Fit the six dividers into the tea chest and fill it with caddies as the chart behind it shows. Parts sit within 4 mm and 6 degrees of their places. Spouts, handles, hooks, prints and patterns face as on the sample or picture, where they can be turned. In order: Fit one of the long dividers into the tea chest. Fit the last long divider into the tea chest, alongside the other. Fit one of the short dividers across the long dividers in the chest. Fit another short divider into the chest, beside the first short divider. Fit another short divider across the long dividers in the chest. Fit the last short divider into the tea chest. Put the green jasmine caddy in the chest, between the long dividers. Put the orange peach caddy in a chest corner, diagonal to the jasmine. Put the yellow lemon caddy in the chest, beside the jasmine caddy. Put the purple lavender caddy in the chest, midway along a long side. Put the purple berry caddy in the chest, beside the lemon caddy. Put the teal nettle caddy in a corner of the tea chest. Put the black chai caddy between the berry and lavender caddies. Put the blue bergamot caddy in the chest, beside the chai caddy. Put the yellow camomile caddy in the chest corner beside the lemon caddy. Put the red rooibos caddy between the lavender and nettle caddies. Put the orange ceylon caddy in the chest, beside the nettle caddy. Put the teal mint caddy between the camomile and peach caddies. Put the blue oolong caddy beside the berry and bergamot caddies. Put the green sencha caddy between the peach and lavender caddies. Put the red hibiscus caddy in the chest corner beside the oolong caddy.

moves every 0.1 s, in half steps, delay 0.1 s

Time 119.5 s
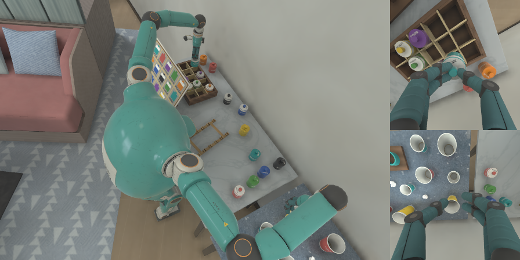C558 R612714296500600500453500588025t500479645i512520647m488520647e547669261 L523753548500600497510503599007t500512645i512487647m488487646e461676511

L487514559502500501500
L492524532
L498522512
L498516504
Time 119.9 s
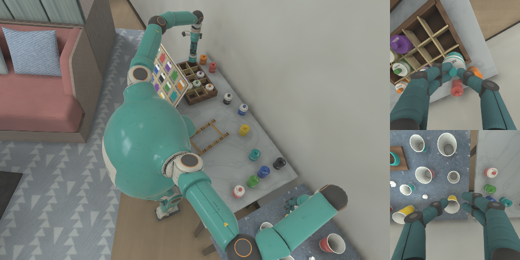C558 R612714296500600500453500588025t500479645i512520647m488520647e547669261 L520756562500600497510503599007t500512645i512487647m488487646e468681511

L500510500
hold
hold
hold
L502506496502500501500
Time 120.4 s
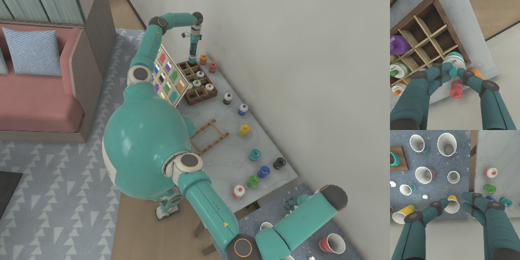C558 R612714296500600500453500588025t500479645i512520647m488520647e547669261 L520758562500600497510503599007t500512645i512487647m488487646e469683512

L505514496
L505524496502500501500
L501532498
L500540500
